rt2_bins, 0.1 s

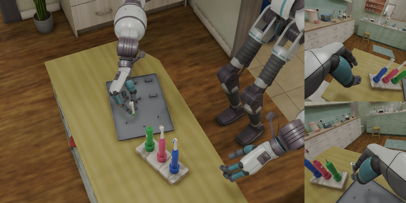R 921 125 155, -5 64 -77, 100 8 0, 0, tips 21 45 153, 24 72 155, 8 55 79. L 810 582 228, 26 -62 -74, -92 -38 0, 39, tips 22 -28 153, 29 -87 155, 6 -88 155. Camera 1483 1081 1537, -36 -52 -77, -81 58 -1

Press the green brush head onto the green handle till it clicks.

0 128 138 137 128 128 114 255 128 128 128 128 128 128 128 128 128 128 128 128 128 128 128 171 128 128 128 128 128 128 128 128 128
